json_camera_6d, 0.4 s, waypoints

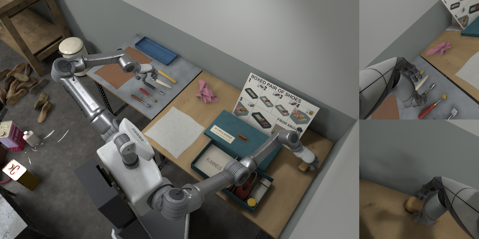R 715 232 1544, 34 47 81, 65 51 -57, 35, tips 14 25 134, 25 76 135, 7 76 135, -12 76 132. L -181 -241 1717, 5 54 84, -78 55 -31, 45, tips 14 -20 134, 25 -81 135, 6 -81 135, -11 -82 131. Base. Camera 1493, -4 -54 -84
{"right": {"position": [0.715, 0.232, 1.544], "rotation": [0.679, -0.722, 0.130, 0.649, 0.509, -0.566], "gripper": 0.035, "thumb": [0.014, 0.025, 0.134], "index": [0.025, 0.076, 0.135], "middle": [0.007, 0.076, 0.135], "ring": [-0.012, 0.076, 0.132]}, "left": {"position": [-0.181, -0.241, 1.717], "rotation": [0.629, 0.635, -0.448, -0.776, 0.550, -0.310], "gripper": 0.045, "thumb": [0.014, -0.020, 0.134], "index": [0.025, -0.081, 0.135], "middle": [0.006, -0.081, 0.135], "ring": [-0.011, -0.082, 0.131]}, "base": [0.000, 0.000, 0.000]}

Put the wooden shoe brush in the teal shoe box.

{"right": {"position": [0.711, 0.192, 1.483], "rotation": [0.680, -0.722, 0.129, 0.648, 0.509, -0.566], "gripper": 0.020, "thumb": [0.016, 0.050, 0.127], "index": [0.024, 0.063, 0.132], "middle": [0.006, 0.069, 0.133], "ring": [-0.012, 0.071, 0.131]}, "left": {"position": [-0.182, -0.241, 1.717], "rotation": [0.629, 0.635, -0.448, -0.775, 0.550, -0.310], "gripper": 0.046, "thumb": [0.014, -0.019, 0.134], "index": [0.025, -0.082, 0.135], "middle": [0.006, -0.081, 0.135], "ring": [-0.011, -0.082, 0.131]}, "base": [0.000, 0.000, 0.000]}
